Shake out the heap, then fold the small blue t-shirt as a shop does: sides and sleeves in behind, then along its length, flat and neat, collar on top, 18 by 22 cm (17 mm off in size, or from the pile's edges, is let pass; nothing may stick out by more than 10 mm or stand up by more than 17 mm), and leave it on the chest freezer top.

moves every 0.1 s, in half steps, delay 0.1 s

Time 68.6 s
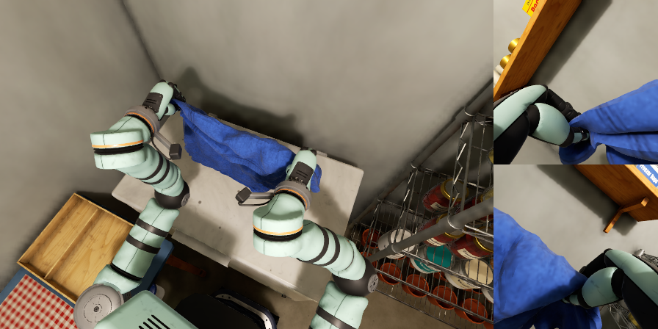C561 R520623318514581557551445566000t513532606i517542605m507541606e546657262 L453609350515581557479559422000t512470605i518459605m504458606e437659314

R522464480491492480500e523466475 L511518483497524500500e544516470
R516468483492494485500e515474481 L509514484497520500500e536510473
R510476487495494487500e510482487 L507510487499512501500e525506479
L503504491499506501500
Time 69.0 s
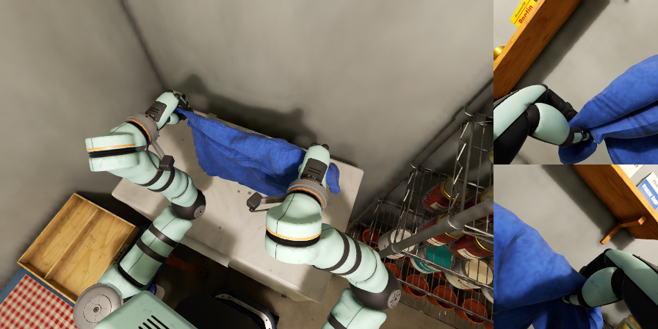C561 R525616314523582552538443573000t513532606i517541605m507541606e552648257 L456614347525582552465558426000t512470605i518459605m504458606e448662308

hold
R497498497
hold
hold
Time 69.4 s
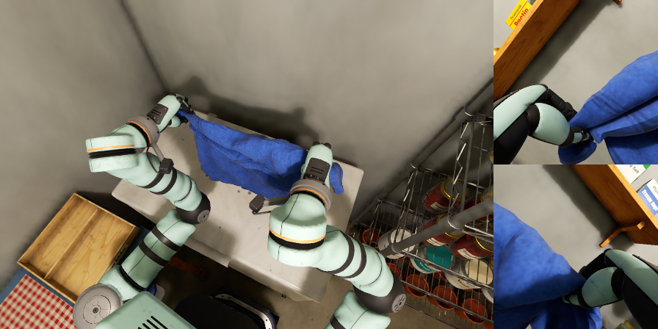C561 R526615313525582552536442574000t513532606i517541605m507541606e552647256 L457615347526582551463557427000t512470605i518459605m504458606e450662306

hold
hold
R497496497 L498496496
hold
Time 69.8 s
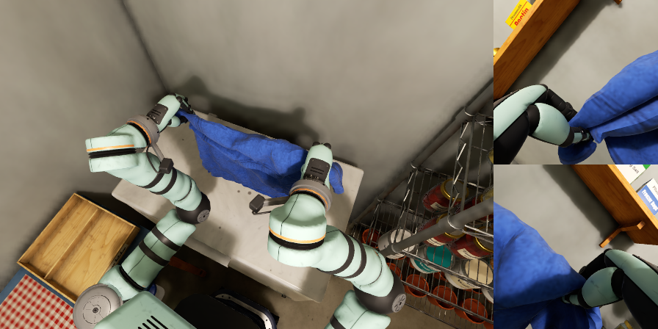C561 R526615313525582552536442573000t513532606i517541605m507541606e552647256 L457615346526582551463557427000t511470605i518459605m504458606e450662306

hold
hold
hold
hold
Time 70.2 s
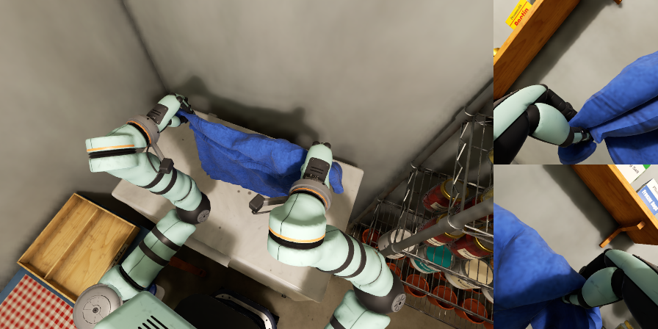C561 R526615314525582552536442574000t513532606i517541605m507541606e552647256 L457615346526582551463557427000t511470605i518459605m504458606e450662305

hold
hold
hold
hold
